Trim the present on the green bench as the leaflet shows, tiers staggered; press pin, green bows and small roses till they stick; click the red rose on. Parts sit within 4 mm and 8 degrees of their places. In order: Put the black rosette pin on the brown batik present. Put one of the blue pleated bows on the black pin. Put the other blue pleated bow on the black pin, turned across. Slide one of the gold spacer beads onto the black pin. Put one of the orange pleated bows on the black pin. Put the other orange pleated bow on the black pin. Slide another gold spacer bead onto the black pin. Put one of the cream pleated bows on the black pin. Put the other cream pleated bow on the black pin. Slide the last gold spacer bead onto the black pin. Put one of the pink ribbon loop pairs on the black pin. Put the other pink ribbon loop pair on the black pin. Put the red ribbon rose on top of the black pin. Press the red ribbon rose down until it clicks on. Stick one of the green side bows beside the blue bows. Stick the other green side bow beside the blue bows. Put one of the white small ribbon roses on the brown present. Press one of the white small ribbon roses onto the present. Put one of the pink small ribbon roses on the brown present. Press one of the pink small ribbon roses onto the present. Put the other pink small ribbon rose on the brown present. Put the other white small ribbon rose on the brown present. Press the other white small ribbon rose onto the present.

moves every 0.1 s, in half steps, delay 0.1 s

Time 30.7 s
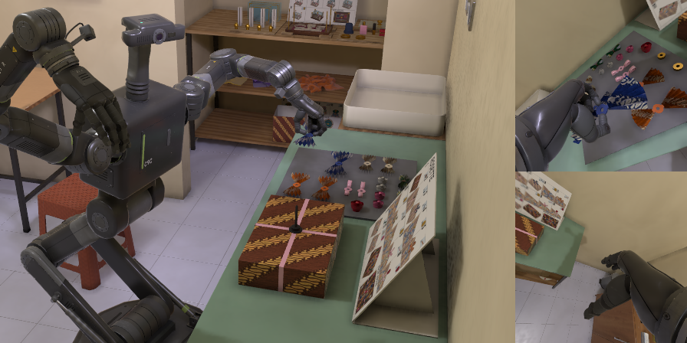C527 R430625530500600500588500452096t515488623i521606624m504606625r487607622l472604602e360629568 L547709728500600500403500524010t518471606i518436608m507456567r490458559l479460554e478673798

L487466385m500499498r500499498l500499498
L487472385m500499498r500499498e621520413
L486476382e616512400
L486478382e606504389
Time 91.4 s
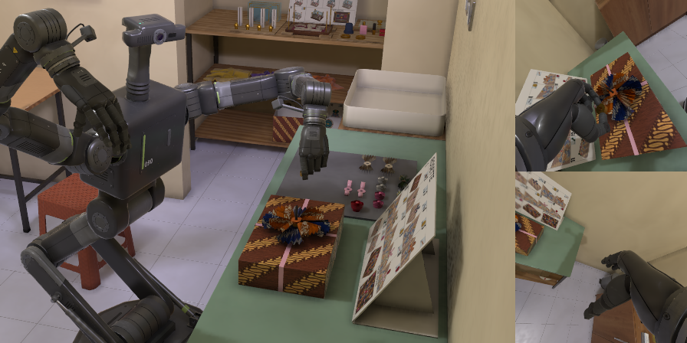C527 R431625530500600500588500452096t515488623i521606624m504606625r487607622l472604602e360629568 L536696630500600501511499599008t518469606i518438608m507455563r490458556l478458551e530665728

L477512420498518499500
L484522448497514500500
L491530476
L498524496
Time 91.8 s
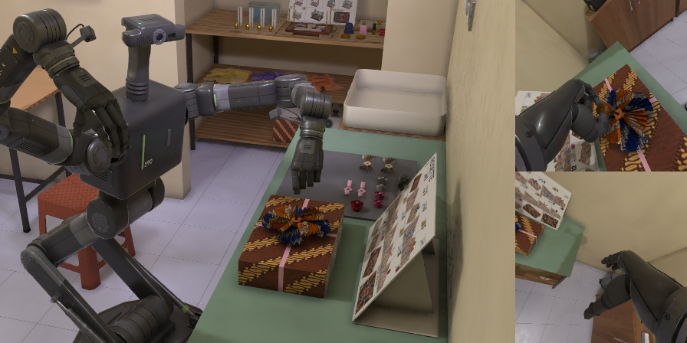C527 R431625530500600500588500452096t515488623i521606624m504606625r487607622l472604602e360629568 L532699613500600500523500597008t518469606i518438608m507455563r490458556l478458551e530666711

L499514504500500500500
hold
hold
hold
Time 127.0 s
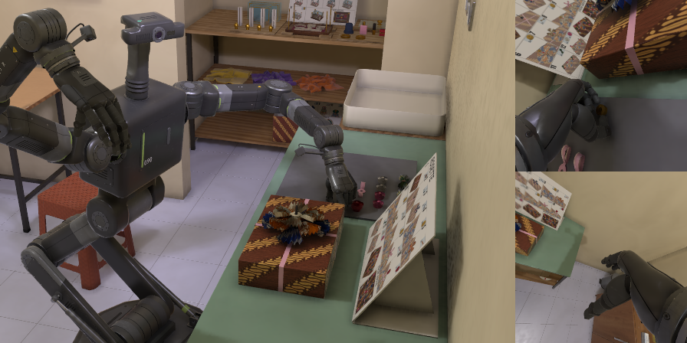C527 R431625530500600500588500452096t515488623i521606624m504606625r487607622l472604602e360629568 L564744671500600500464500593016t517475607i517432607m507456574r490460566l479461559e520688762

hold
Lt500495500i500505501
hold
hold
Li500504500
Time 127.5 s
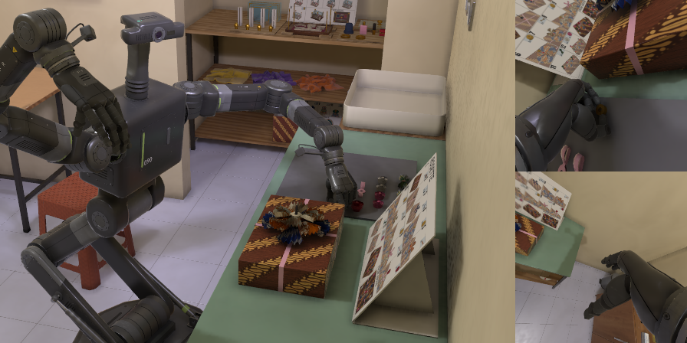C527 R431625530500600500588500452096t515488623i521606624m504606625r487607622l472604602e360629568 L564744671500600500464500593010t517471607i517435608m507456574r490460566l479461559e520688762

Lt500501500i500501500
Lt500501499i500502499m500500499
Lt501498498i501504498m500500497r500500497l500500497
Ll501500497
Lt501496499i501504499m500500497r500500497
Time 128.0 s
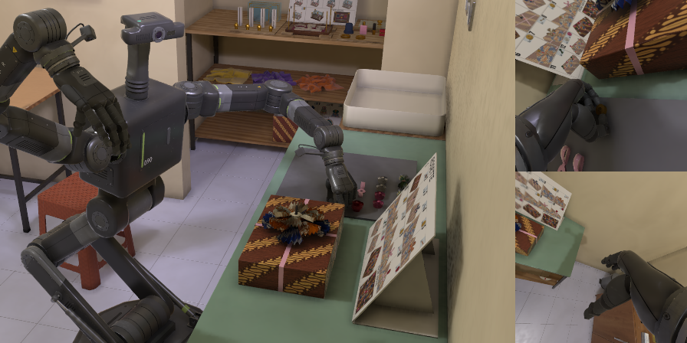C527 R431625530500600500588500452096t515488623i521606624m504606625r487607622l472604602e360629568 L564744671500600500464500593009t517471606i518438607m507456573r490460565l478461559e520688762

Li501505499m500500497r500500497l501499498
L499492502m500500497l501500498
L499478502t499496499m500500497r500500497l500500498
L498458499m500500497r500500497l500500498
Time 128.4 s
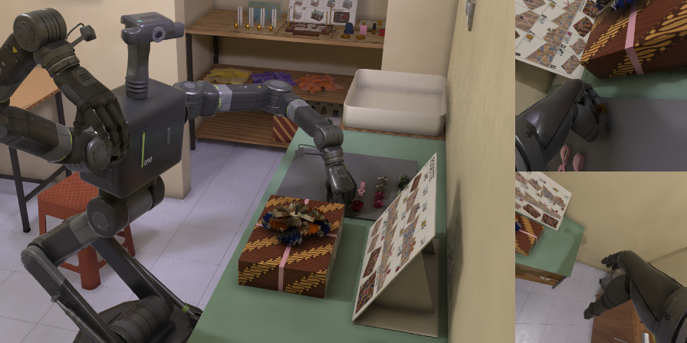C527 R431625530500600500588500452096t515488623i521606624m504606625r487607622l472604602e360629568 L564744671500600500464500593007t518470606i518438608m507456569r490460561l479460555e520688762

L500438497500498500500
L496420492500496500500m500500497r500499498l500499498
L492404487500494500500
L484398475500494500500e511462486
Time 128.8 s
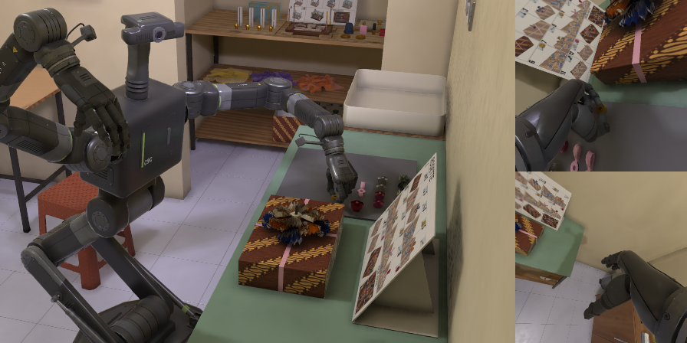C527 R431625530500600500588500452096t515488623i521606624m504606625r487607622l472604602e360629568 L564733670500600500463500593007t517469606i518438608m507456566r490460558l479460553e520685762

L479396464500494500500m500499498r500499499l500499499
L472404451500494500500
L466412439500494500500
L460424430500494500500r499499499
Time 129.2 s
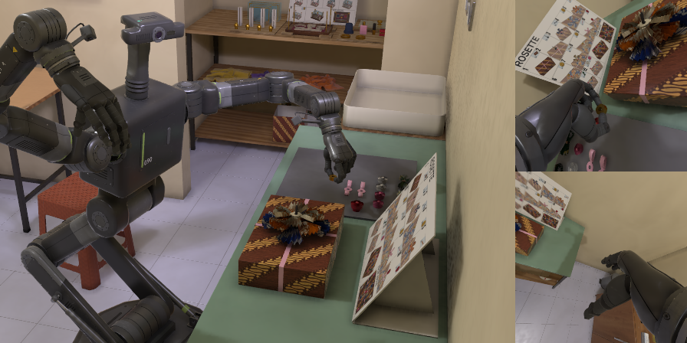C527 R431625530500600500588500452096t515488623i521606624m504606625r487607622l472604602e360629568 L560714663500600500459500591008t517469606i518438608m507455563r490459557l478458552e523678758

L456438422500494500500
L449448414500494500500e524466425
L447460410500494500500e520462420
L447470410500494500500
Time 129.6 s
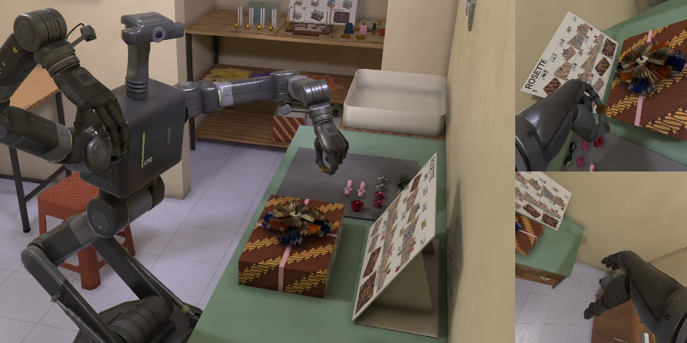C527 R431625530500600500588500452096t515488623i521606624m504606625r487607622l472604602e360629568 L551701648500600500455500589008t517469607i518438608m507455563r490458556l478458551e528672745

L447478407500494500500
L445486406500494500500
L447490407500494500500
L451498415498496499500e498482416
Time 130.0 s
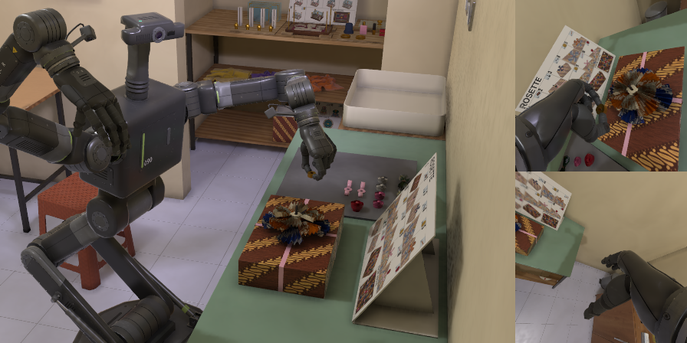C527 R431625530500600500588500452096t515488623i521606624m504606625r487607622l472604602e360629568 L540696629500600501451499587008t517469607i518438608m507455563r490458556l478458551e530666727

L457510430498496499500
L469522452498496499500
L484530478
L495526496
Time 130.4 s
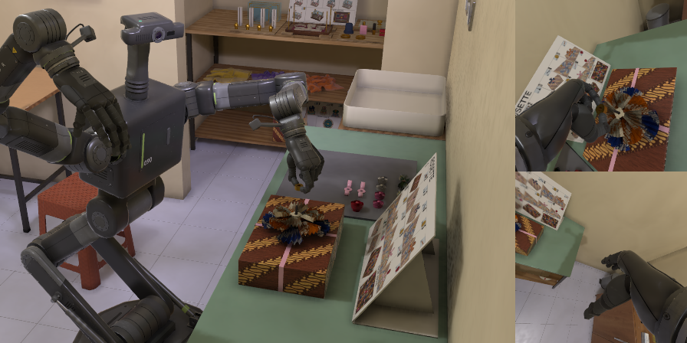C527 R431625530500600500588500452096t515488623i521606624m504606625r487607622l472604602e360629568 L532698614500600501449500586008t517469607i518438608m507455563r490458556l478458551e530664713

hold
L500502503
hold
hold
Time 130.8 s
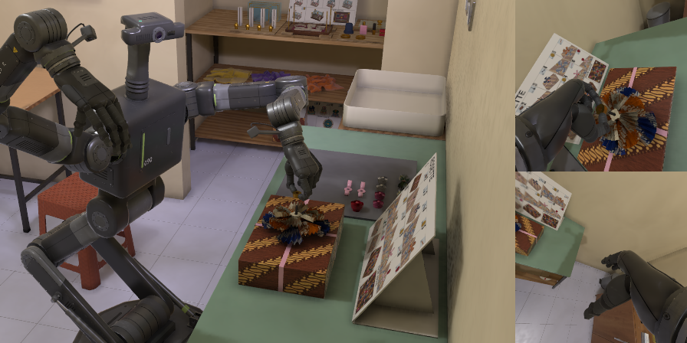C527 R431625530500600500588500452096t515488623i521606624m504606625r487607622l472604602e360629568 L531702614500600500448500586008t517469607i518438608m507455563r490458556l478458551e530666712

L499508502t501498499r500499499
L500518503m500500501r500499500
L499526504t501499499i500504498m500500502r500500501l501500501
L499528504r500500502l501501501
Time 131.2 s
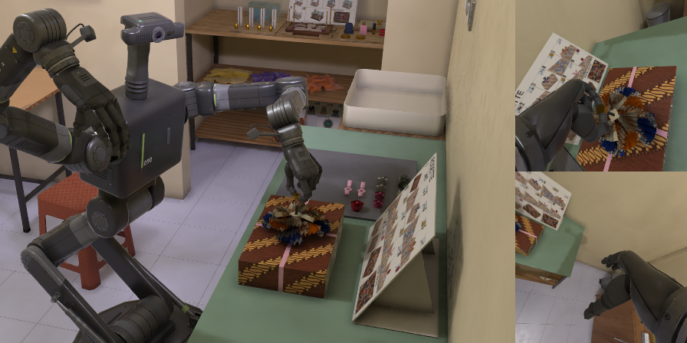C527 R431625530500600500588500452096t515488623i521606624m504606625r487607622l472604602e360629568 L531704613500600500448500586008t518469607i518438608m507455563r490458556l478458551e530667712

L500530503m500501502l501501502
L500530503i500503499m500501502r500500502l500501502
L499532502t499500500m500501502r500501502
L498532503m500500502
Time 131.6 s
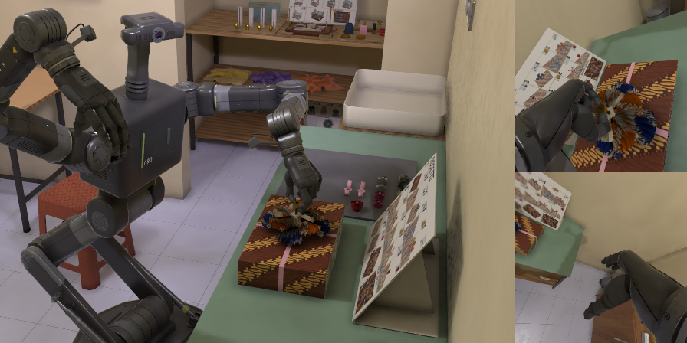C527 R431625530500600500588500452096t515488623i521606624m504606625r487607622l472604602e360629568 L532710613500600500448500586007t519469606i518438608m507456566r490458558l479459553e531670713

L499524502r500500501l501500501
L500516503m500500502r500500501
L500506503
hold
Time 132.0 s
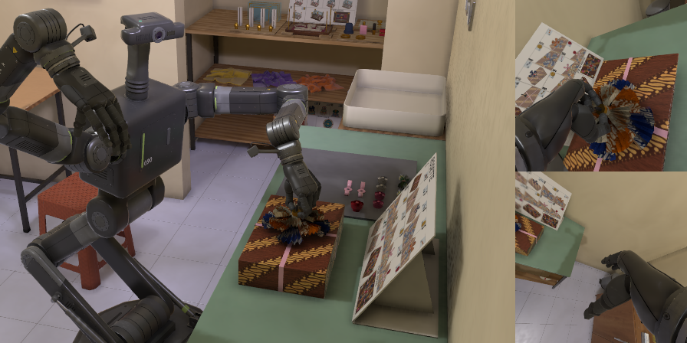C527 R431625530500600500588500452096t515488623i521606624m504606625r487607622l472604602e360629568 L532715613500600500448500586008t518470607i518438608m507456568r490459560l479460555e531673713

Lr500500501
Ll500501501
hold
Li500501500
Li500501500r500500499l500499499
Lt500501500i500499500
Lt500502500i500498500
Lt500503501i500497500
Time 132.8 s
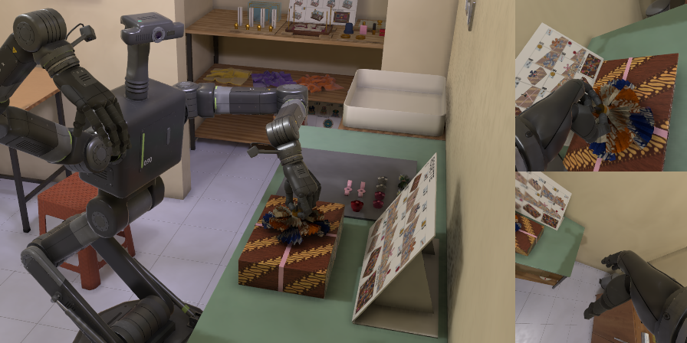C527 R431625530500600500588500452096t515488623i521606624m504606625r487607622l472604602e360629568 L531715613500600500448500586009t518470606i518437608m507456569r490459561l478459555e531674713

Lt500504501i500497500
Lt499507501i499494500m500500502r500500502l500500501
Lt498508501m500500504r500501503l501501503
Lm500500504r500501504l501502503
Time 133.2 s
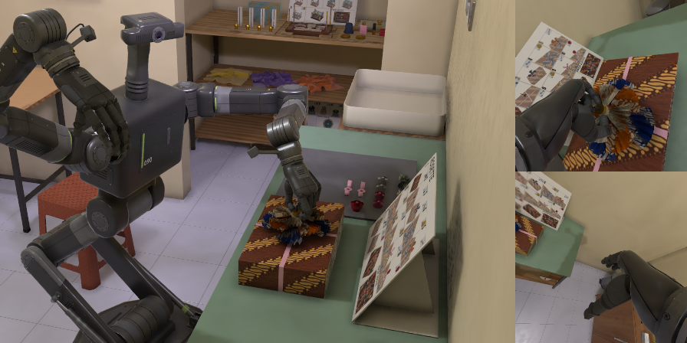C527 R431625530500600500588500452096t515488623i521606624m504606625r487607622l472604602e360629568 L532716613500600500448500586017t518476607i517432608m507456570r490459561l478459555e531674713

Lt500499500r500501503l501501503
L499486502t500497499m500500502r500500502l500500502e500486500
L499468502
L505448514r500500501l500500501
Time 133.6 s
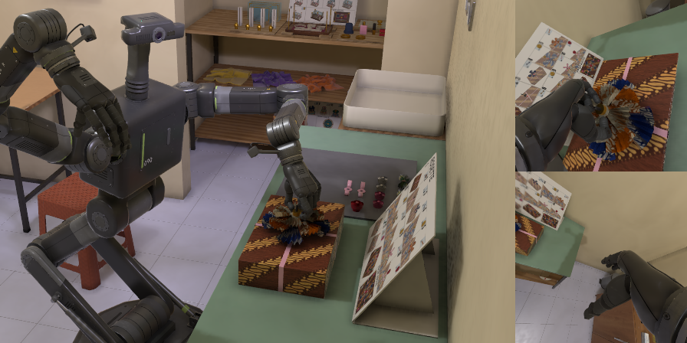C527 R431625530500600500588500452096t515488623i521606624m504606625r487607622l472604602e360629568 L531715613500600500448500586018t517476607i517430608m507456574r490460565l479461559e531673713

L516440532
L531448561
L547470593
L559488615e495504609
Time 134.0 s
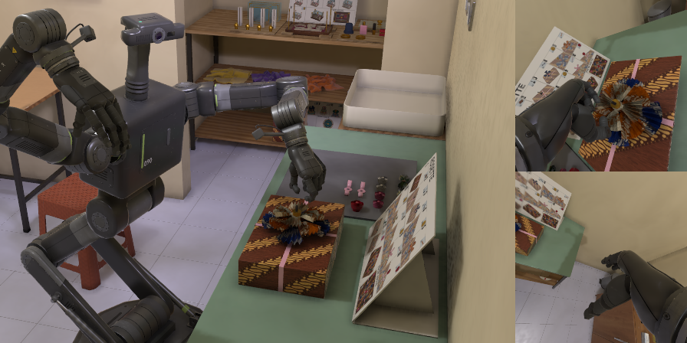C527 R431625530500600500588500452096t515488623i521606624m504606625r487607622l472604602e360629568 L536705621500600500448500586017t517476606i517430608m507456574r490460566l479461560e531668718

L563498623e487506613
L561500621
L560504623
L560508620
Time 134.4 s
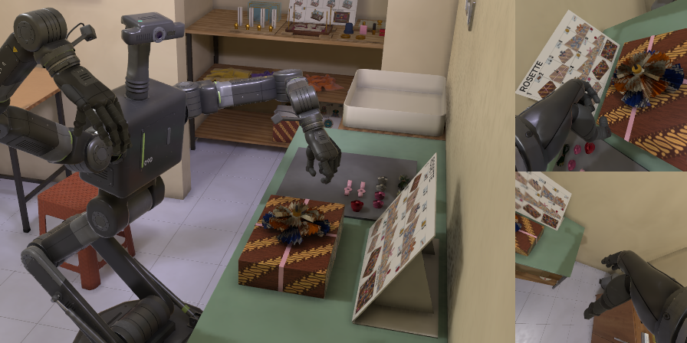C527 R431625530500600500588500452096t515488623i521606624m504606625r487607622l472604602e360629568 L548704645500600500448500586017t517476606i517430608m507456574r490460566l479461560e529670740

L563510623
L562514620
L562520620e461510575
L561528619
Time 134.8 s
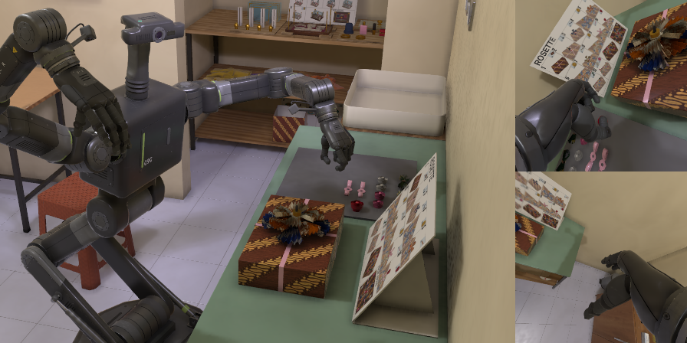C527 R431625530500600500588500452096t515488623i521606624m504606625r487607622l472604602e360629568 L561707668500600500448500586017t517476606i517430608m507456574r490460566l479461560e522674759

L560534616
L557548611
L551564601
L541576581
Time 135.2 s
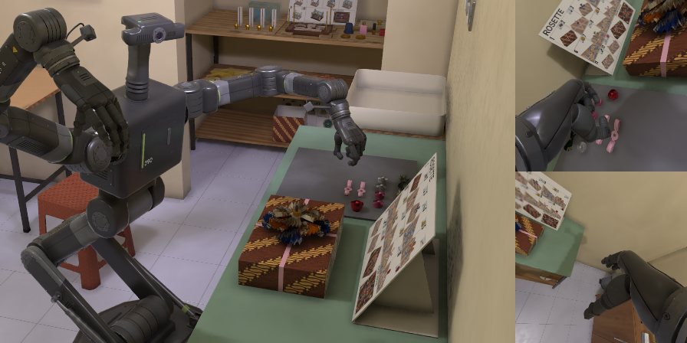C527 R431625530500600500588500452096t515488623i521606624m504606625r487607622l472604602e360629568 L572715691500600500448500586017t517476606i517430608m507456574r490460566l479461560e514677771

L529582557
L516576532
L506560515
L502536504500500500500
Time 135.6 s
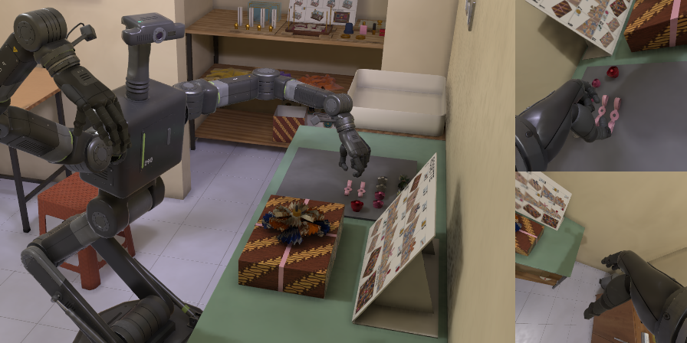C527 R431625530500600500588500452096t515488623i521606624m504606625r487607622l472604602e360629568 L578731701500600500448500586017t517476606i517430608m507456574r490460566l479461560e511681776

L498516499
hold
hold
L500498500
L500500500
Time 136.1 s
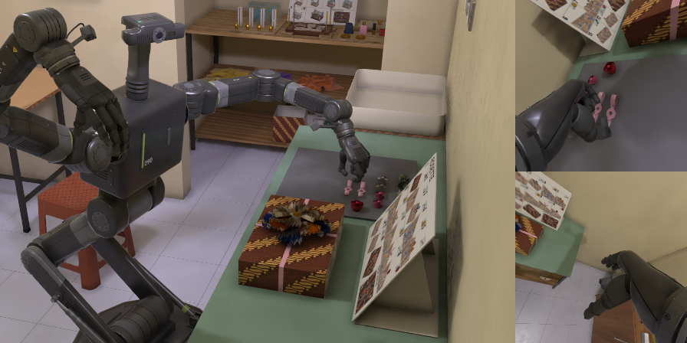C527 R431625530500600500588500452096t515488623i521606624m504606625r487607622l472604602e360629568 L578734701500600500448500586017t517476606i517430608m507456574r490460566l479461560e511683776

L500514500
L500528500e502500497
L500540500
L500542500
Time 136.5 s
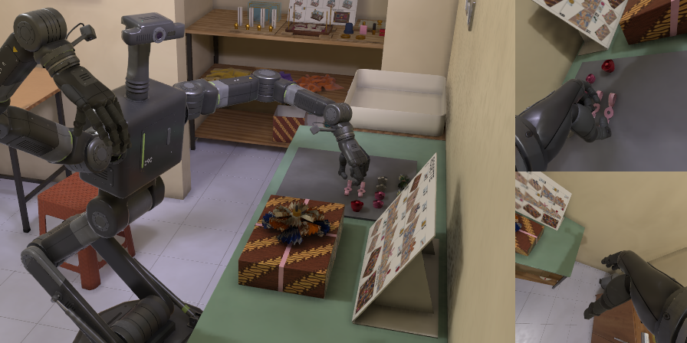C527 R431625530500600500588500452096t515488623i521606624m504606625r487607622l472604602e360629568 L578738701500600500449500586017t517476606i517430608m507456574r490460566l479461560e511683775

L499536502
L500522500
L500508500
hold
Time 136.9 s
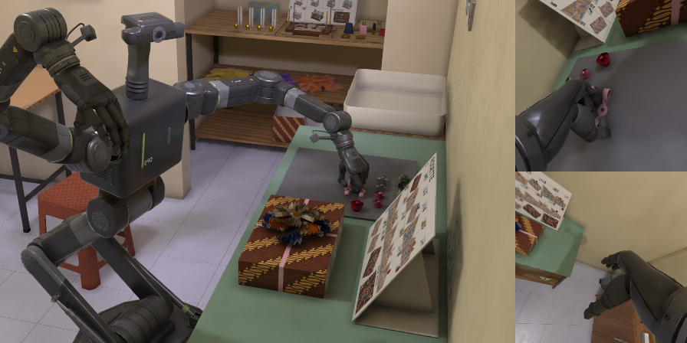C527 R431625530500600500588500452096t515488623i521606624m504606625r487607622l472604602e360629568 L578744701500600500448500586017t517476606i517430608m507456574r490460566l479461560e511684775

hold
Lt501496500i501505500
hold
Li501505500
Lt500498500i500505500
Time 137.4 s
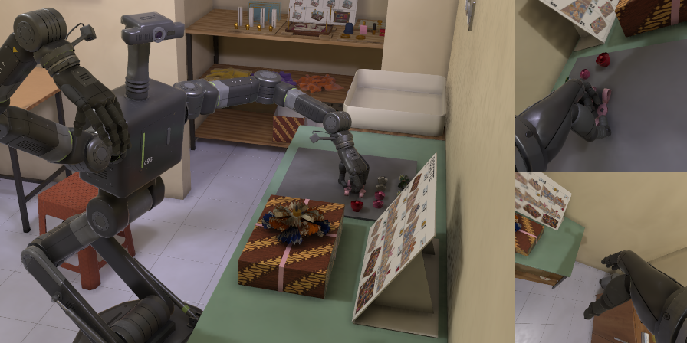C527 R431625530500600500588500452096t515488623i521606624m504606625r487607622l472604602e360629568 L578744701500600500448500586013t517473606i518434607m507456574r490460566l479461560e511684775

L500500500t500498500
Lt500502500i499500500
Lt500499499i500502499m500500499r500500499l500500499
Lt500498499i501503499m500500497r500500497l501500497
Lt500497499i501504499
Lt500497499m500500497r500500497l501500497
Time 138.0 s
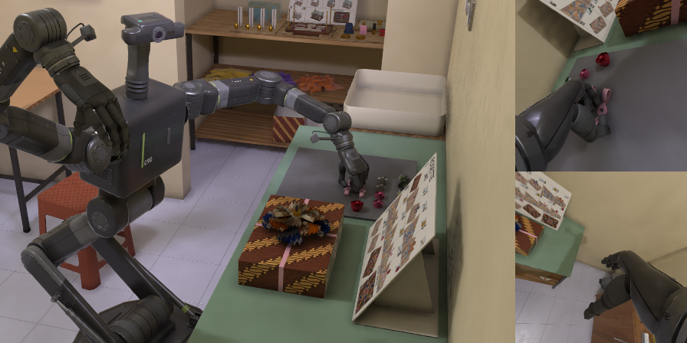C527 R431625530500600500588500452096t515488623i521606624m504606625r487607622l472604602e360629568 L578744701500600500448500586010t517472606i518437607m507456573r490460565l479461558e511684775

L500492500m500500497r500500497l500500498
L498478499m500500497r500500497l500500498
L500454497500498500500i500505498m500500497l500499498
L496432495500494500500t500497498m500500497r500499498
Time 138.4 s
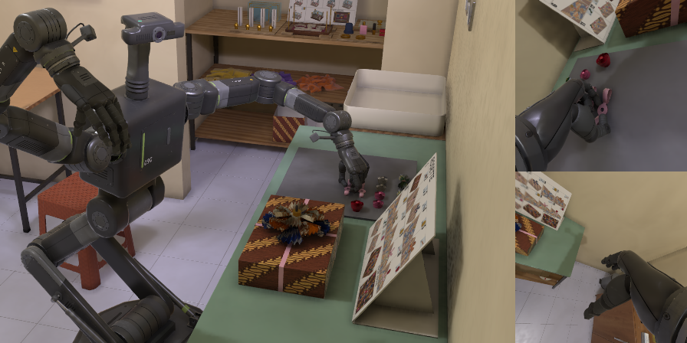C527 R431625530500600500588500452096t515488623i521606624m504606625r487607622l472604602e360629568 L578744701500600500448500586010t518471606i518436608m507456569r490460561l479461555e511684775

L492414487500488500500
L486402475500482500500m500500497r500499498l500499498
L479398462500478500500
L471404446500478500500m500499498r499499498l500499498e516472482
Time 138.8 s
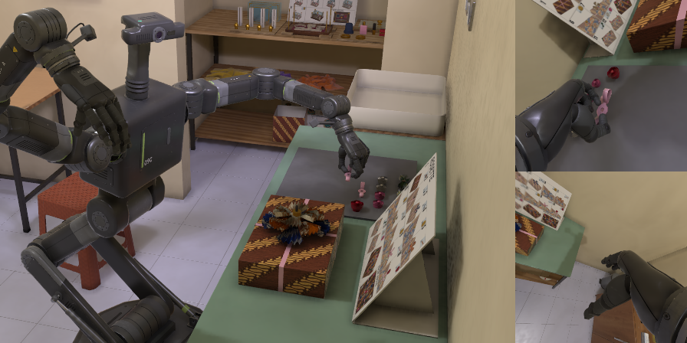C527 R431625530500600500588500452096t515488623i521606624m504606625r487607622l472604602e360629568 L577727698500600500442500582010t518471606i518436608m507456566r491459559l479460553e511681776

L463414432500478500500
L457424420500478500500
L452434414502478501500m500499499r500499499
L451444408502478501500
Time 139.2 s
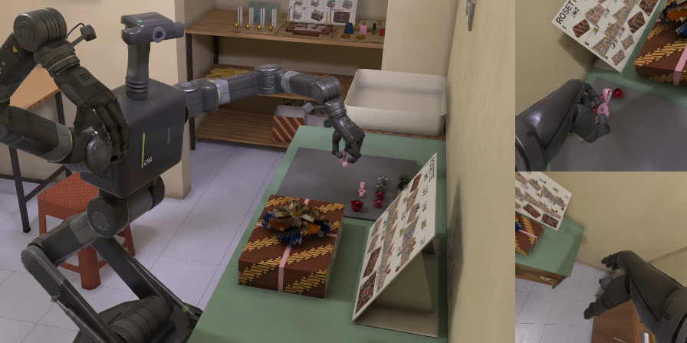C527 R431625530500600500588500452096t515488623i521606624m504606625r487607622l472604602e360629568 L570710686500600500430500572010t518471606i518436608m507455564r490458557l478459551e515676771

L449456404500478500500e541472429
L446464402500478500500e540468420
L446470402500478500500e538468413
L445474401500478500500e535472404
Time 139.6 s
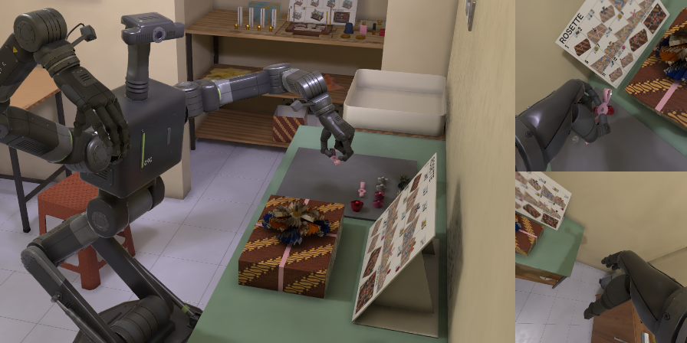C527 R431625530500600500588500452096t515488623i521606624m504606625r487607622l472604602e360629568 L560701667500600500420500561010t518471606i518436608m507454563r490458556l478459551e523670757

L444480398500478500500e531474396
L446484399500480500500e523472392
L446490399500478500500e517474385
L444490398500478500500e507470378
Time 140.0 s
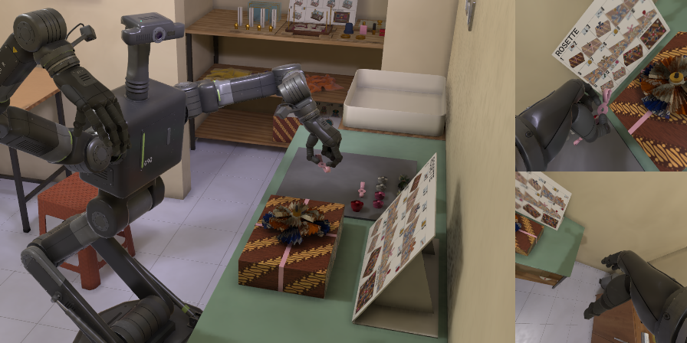C527 R431625530500600500588500452096t515488623i521606624m504606625r487607622l472604602e360629568 L549697647500600501412500548010t518471606i518436608m507454563r490458556l478459551e529665737

L443494399500478500500
L445496401498478499500
L449502409498480499500
L456508422498482499500
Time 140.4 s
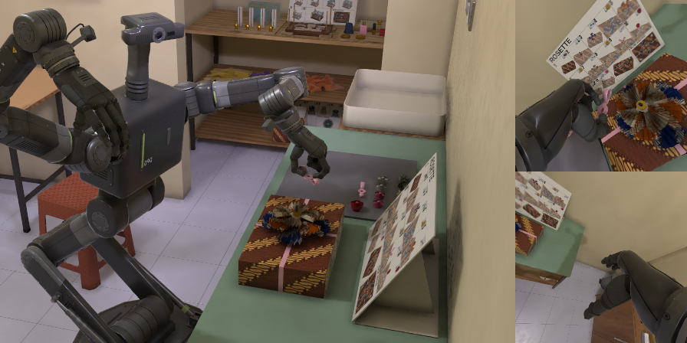C527 R431625530500600500588500452096t515488623i521606624m504606625r487607622l472604602e360629568 L538696626500600501406500534010t518471606i518436608m507454563r490458556l478459551e529660712

L467520445500486500500
L483530472499492502500
L495528494e498508489
hold
